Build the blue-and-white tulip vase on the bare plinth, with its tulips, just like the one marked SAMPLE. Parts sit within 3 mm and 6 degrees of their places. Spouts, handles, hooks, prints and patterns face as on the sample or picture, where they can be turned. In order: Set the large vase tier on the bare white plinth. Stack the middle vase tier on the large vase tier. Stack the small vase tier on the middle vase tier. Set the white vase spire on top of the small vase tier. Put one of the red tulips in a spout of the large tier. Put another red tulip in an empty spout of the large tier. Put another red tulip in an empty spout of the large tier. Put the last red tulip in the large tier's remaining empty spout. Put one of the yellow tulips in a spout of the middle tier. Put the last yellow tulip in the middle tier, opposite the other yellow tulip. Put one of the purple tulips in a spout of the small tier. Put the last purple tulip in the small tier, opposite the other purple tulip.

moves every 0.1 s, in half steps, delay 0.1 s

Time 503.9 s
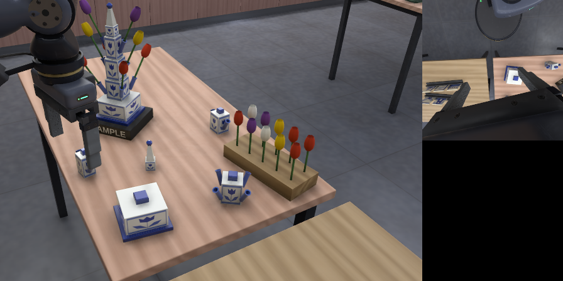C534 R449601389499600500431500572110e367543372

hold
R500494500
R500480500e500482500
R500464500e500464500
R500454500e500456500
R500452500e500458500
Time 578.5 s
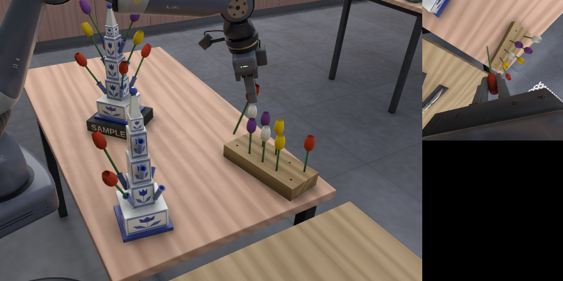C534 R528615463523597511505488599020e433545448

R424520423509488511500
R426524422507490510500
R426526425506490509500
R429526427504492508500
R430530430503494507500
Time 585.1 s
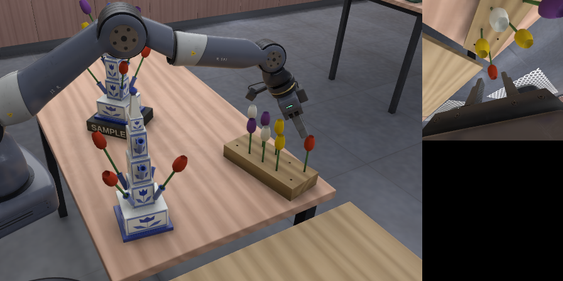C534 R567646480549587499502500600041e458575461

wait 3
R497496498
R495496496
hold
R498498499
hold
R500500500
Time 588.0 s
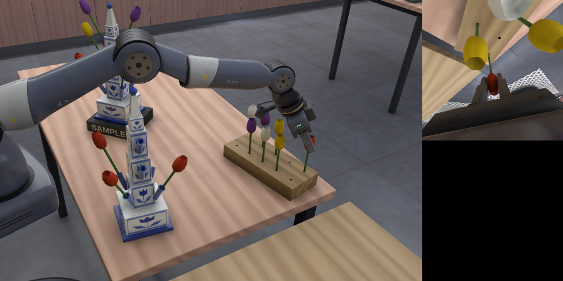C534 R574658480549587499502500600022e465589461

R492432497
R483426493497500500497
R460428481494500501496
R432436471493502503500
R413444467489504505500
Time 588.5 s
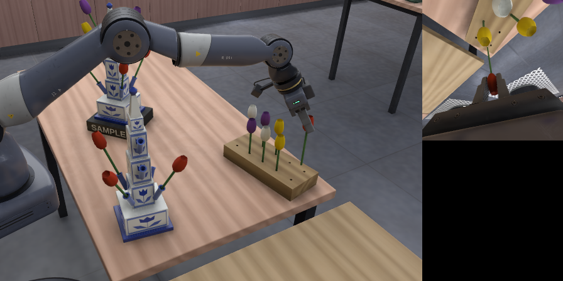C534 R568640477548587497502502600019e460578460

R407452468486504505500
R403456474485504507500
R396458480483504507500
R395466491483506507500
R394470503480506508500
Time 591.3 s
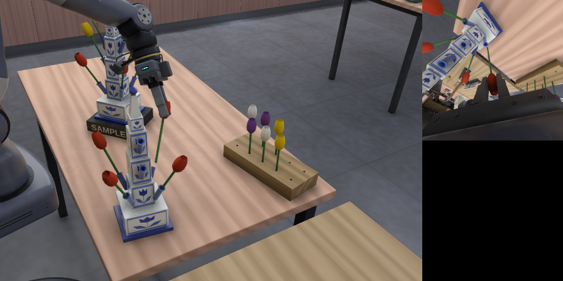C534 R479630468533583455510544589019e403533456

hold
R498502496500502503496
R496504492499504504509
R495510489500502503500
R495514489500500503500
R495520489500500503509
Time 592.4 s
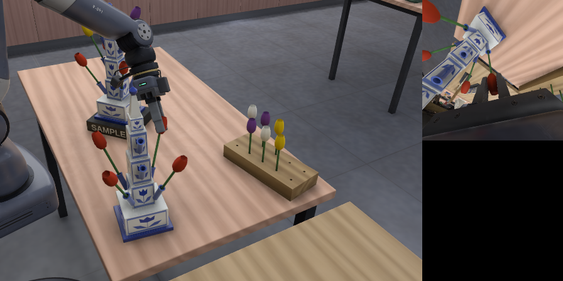C534 R477638463530584454510545589020e406533457

R498506496
hold
R498500499500500500509
hold
R498500499500500500517
hold
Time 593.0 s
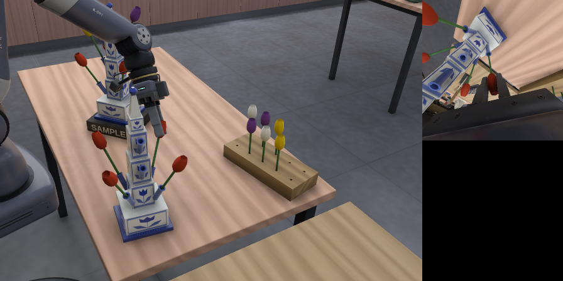C534 R476640462530584454510545589025e407534457

hold
hold
R500496500
R493478510
R488460521
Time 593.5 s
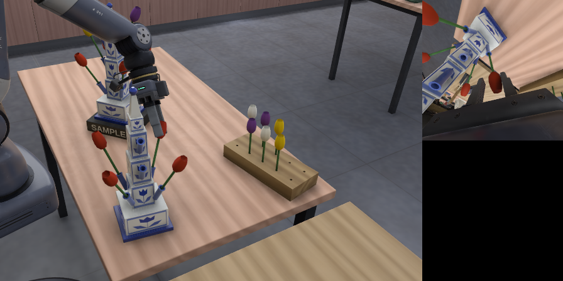C534 R476640462530584454511545589037e406534457

R489444532503500500500
R502438538504502501504
R537446541506504499500
R575464539508504499500
R596482534513504499500
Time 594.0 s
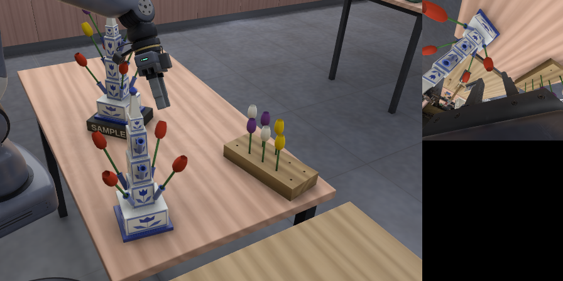C534 R478626471530585456512542590041e402532456

R602494526516506499500
R603510518520508500500
R603524510523508499500
R603532505523508499500
R603536505523508499500
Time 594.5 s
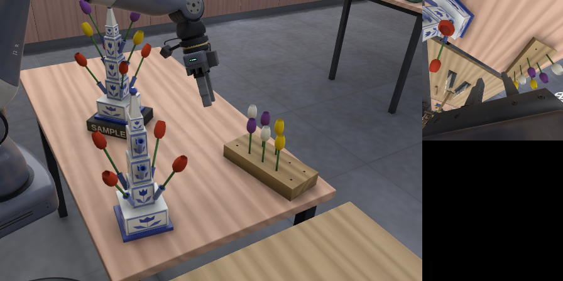C534 R505626478527591469518527595041e420540461

R600538505523508499500
R601540504523508499500
R601540504520508500500
R596540503516506499500
R584538504513504499500
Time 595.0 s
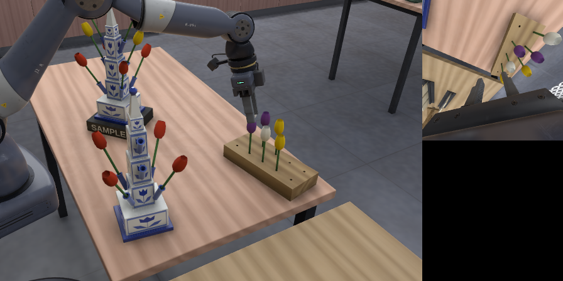C534 R533637480524596486525508596041e443556462

R568534502508504499500
R546528501506502499500
R526522499
R511512498
hold
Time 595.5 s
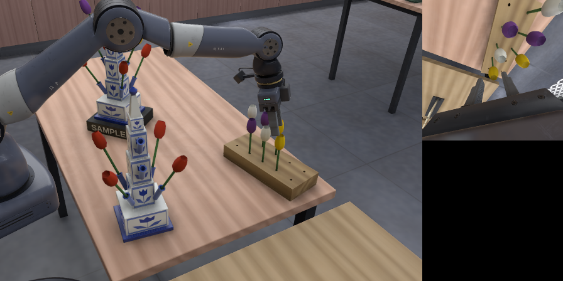C534 R550646481523597492528501596041e456573462

R498500499
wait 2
R498498499
R498500499
R502516497502500497500
R507534497504502495500
R510544497
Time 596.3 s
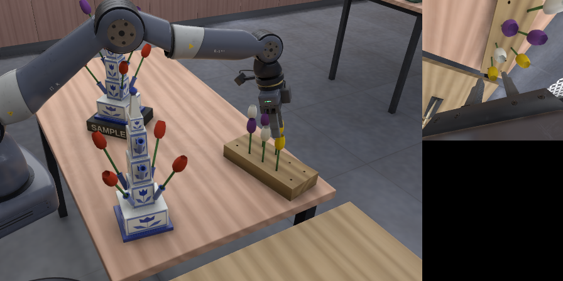C534 R551648481524597493528500596041e457574462

R510544497501500498489
R508532496
R504520498
R503510500
hold
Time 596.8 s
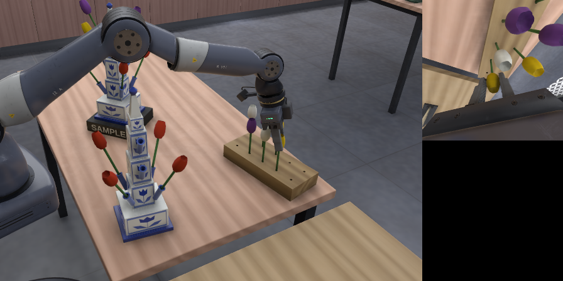C534 R553658480526596494528499596030e460579462

hold
hold
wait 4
R496496499
hold
hold
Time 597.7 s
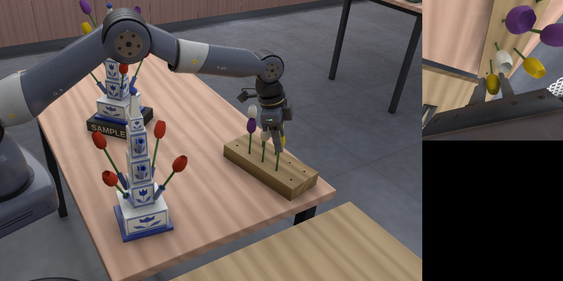C534 R553659480526596494528499596030e460579462

hold
R498498499500500500497
R498498499500500500496
hold
R497498498498500499497
hold
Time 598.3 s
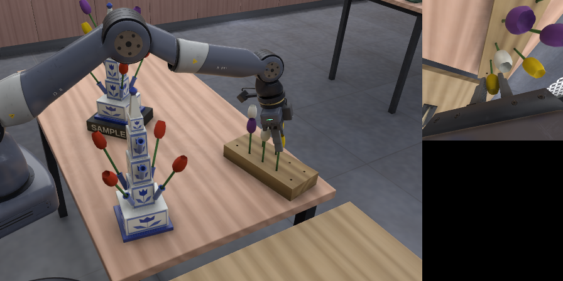C534 R553659480526596494528499596026e460579462

R498498499500500500500
R498494499500500500497
R498472499
R496448499
R494438495
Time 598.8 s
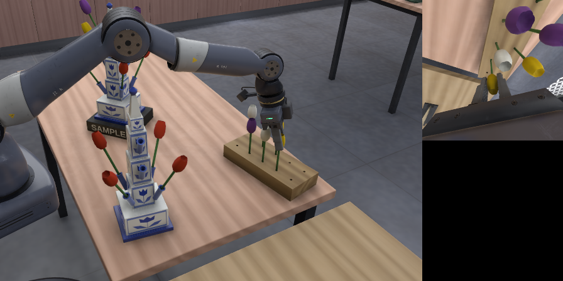C534 R553658480526596493528499596022e459578462

R487436491502500501497
R468438472503500502496
R449442454506502502500
R436444442508502503500
R428446439509502504500
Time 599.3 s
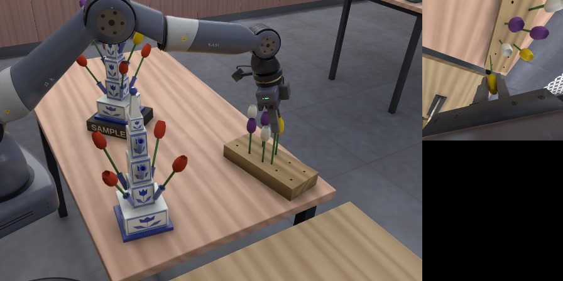C534 R548642476525597495528498596019e452565458

R427448437509502504500
R425448436511504505500
R425448436514504508500
R426448435516504509500
R427448437515504511500
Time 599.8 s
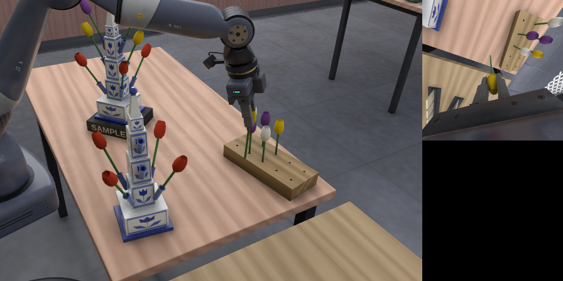C534 R527626457521598505532488594019e434546446

R425446436515504511500
R425444436516504509500
R427446437516506509500
R427448437515504511500
R425454436513504509500
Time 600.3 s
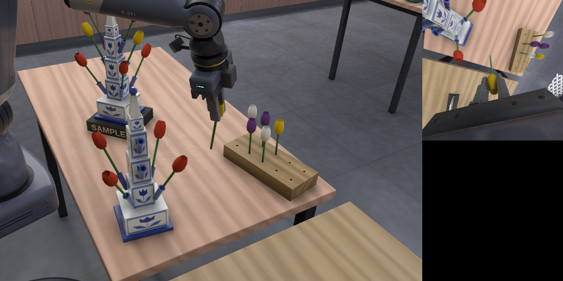C534 R507611440514597519537477590019e417536437

R421468431511504508500
R418484429510502507500
R417500433508502506500
R422516441506502505500
R439530461504502505500
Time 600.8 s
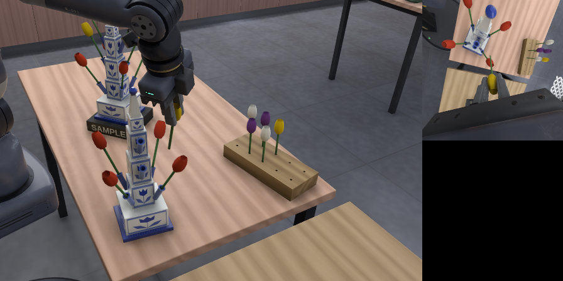C534 R487604424508595529541470586019e403532433

R458538482
R478532499500500503500
R491522506
R496514505
R499506504
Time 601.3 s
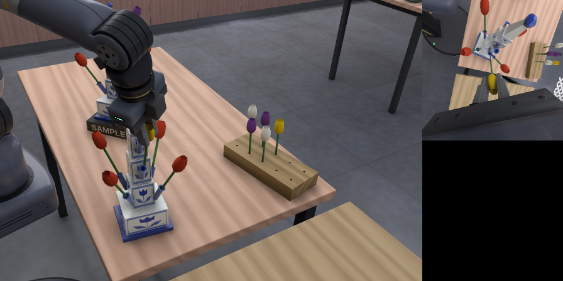C534 R475612417506594532543468585019e399531433

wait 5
R500500500
hold
hold
R499508504500500500496
R497514510499498502509
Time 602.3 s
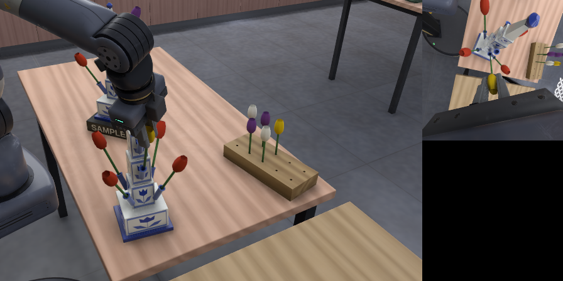C534 R475613418506595532543468585019e399531433

R496520512
R495522511
R494528515500500500509
R493532517500500500509
R495528514
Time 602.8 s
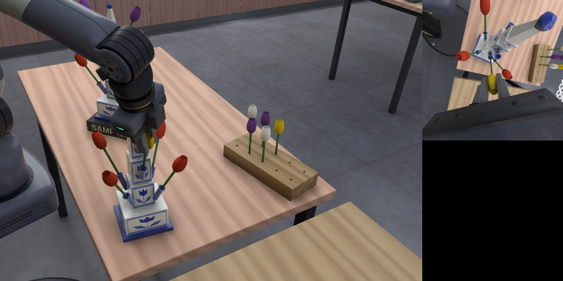C534 R474619421505595532542469585019e400531433

R496520509500500500509
hold
R499502502500500500509
hold
R500498500500500500509
R500498500500500500517
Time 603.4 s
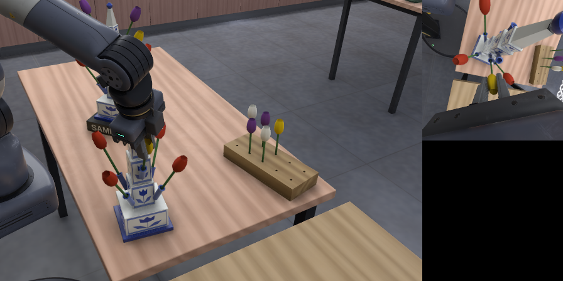C534 R473624423505595532542469585020e401531433

hold
hold
hold
R498496499
R499476492
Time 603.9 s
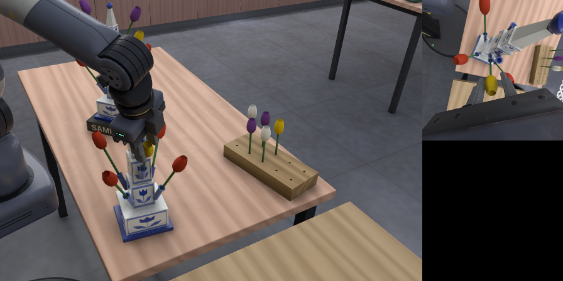C534 R473624423505595532542469585037e401531433

R498454486
R504440488
R514434498498500499504
R539442525495500496500
R559458555493500493500
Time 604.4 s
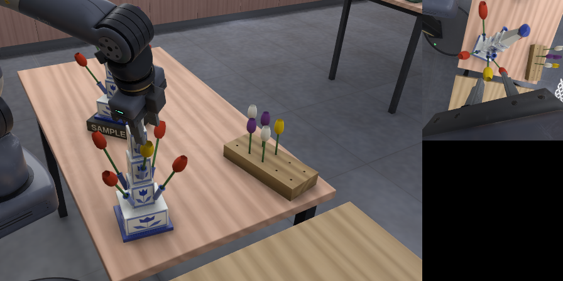C534 R475610421506595531542470586041e398531434

R568482576493498493500
R568506583491498491500
R565526584491498489500
R564534583488498486500
R563540580486498485500
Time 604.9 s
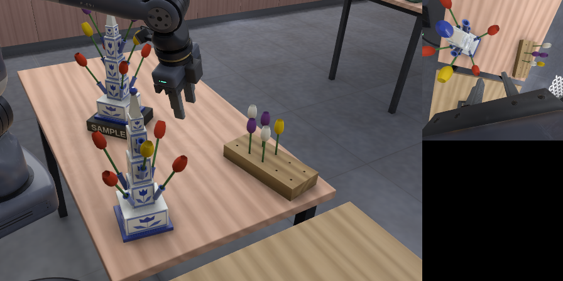C534 R493610442513597522538474589041e404532438

R563544580484498484500
R563546577483498483500
R566544577481498482500
R565542574481498482500
R567544575483496483500
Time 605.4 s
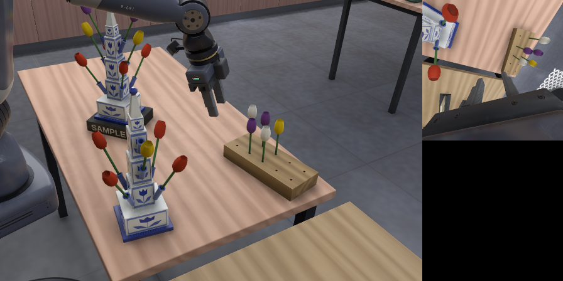C534 R511621463527596506534484593041e416536446

R568544573483496483500
R569542572483498483500
R571542573486498485500
R569540572487498488500
R569542569488498489500
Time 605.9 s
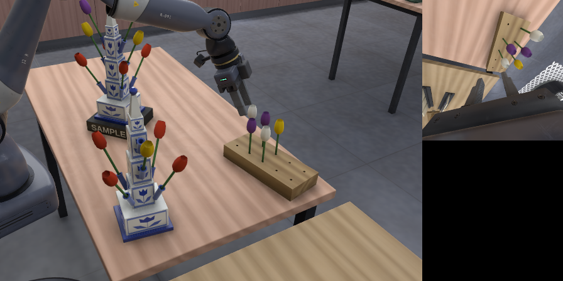C534 R530633484540591493530495595041e432546459

R570542567490498490500
R564540558493498493500
R553536546495498494500
R538528530
R524518515497500498500
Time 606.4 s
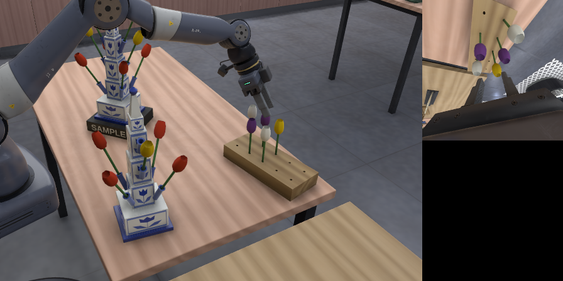C534 R547644500547587486528500596041e447565473

R511510505
R503504500
hold
R498498499
hold
hold
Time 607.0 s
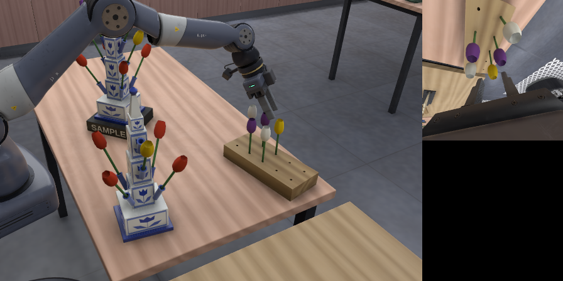C534 R550646501547587485528501596041e450570475

hold
hold
hold
R498498496
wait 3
R508516496502500497500
R517536493502498494500
R523548489
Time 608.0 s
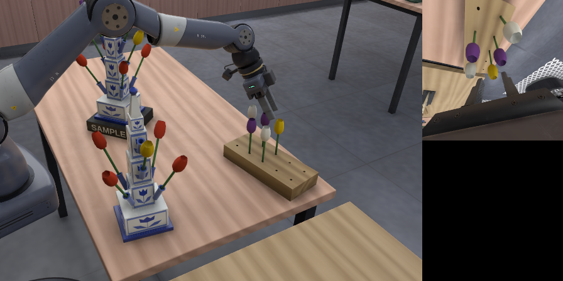C534 R550647501548586485528500596041e450570474

R524546490501500498489
R520534492
R512522494
R504510498
hold
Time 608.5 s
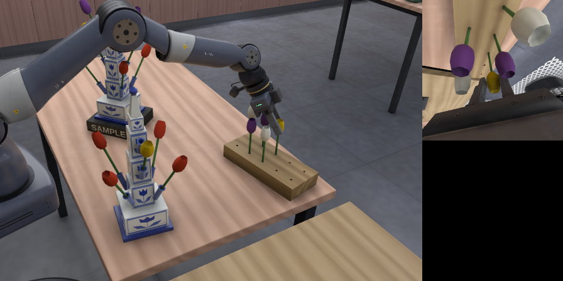C534 R556657499550586486528499596030e455578474

hold
hold
R498498499500500500497
R498498499500500500496
hold
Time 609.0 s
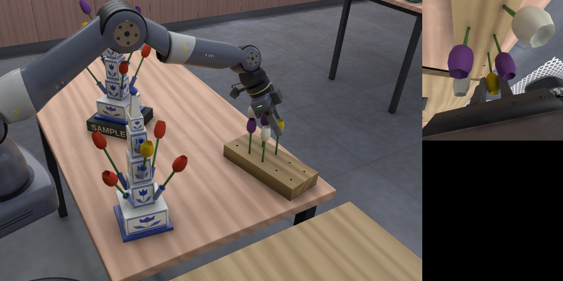C534 R556658499550586486528499596027e455578474

R498498499500500500497
hold
hold
R498486499500500500497
R498462499
R497432498
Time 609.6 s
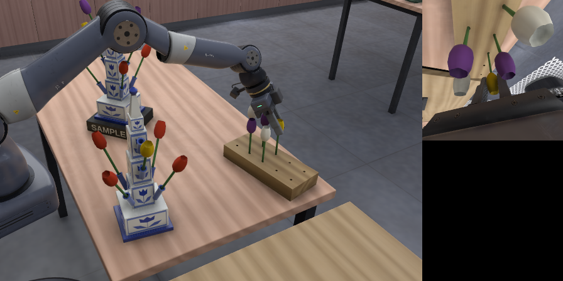C534 R556657499550586486528499596022e455578474

R496406499498500499500
R488394499497500498497
R477394501494498498496
R462398502494498498500
R444404502492498497500
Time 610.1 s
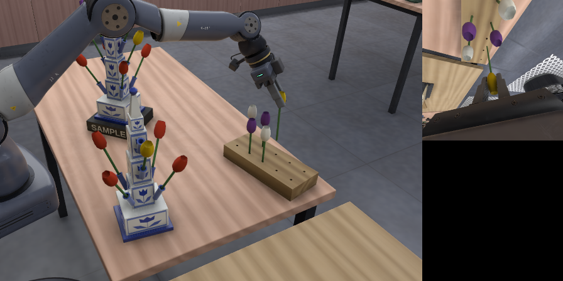C534 R554634499551585484527501596019e449568473

R428416497490498497500
R413432494490498497500
R409444486490498497500
R403450477488496496500
R403456467485496497500
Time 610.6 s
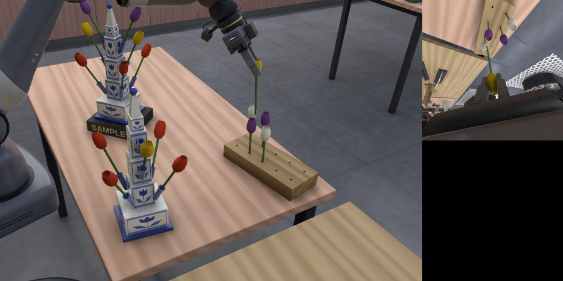C534 R534612498554582478525509596019e431549469

R404460458485496497500
R406464452485496497500
R404468448482498497500
R403474450482498497500
R403482450485496497500
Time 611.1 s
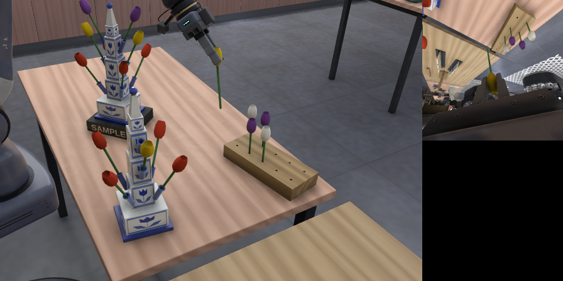C534 R508602487558575469522522595019e407534459

R399488452487496498500
R399494459487498498500
R398500464488500499500
R397506468490500500500
R397516468490498500500
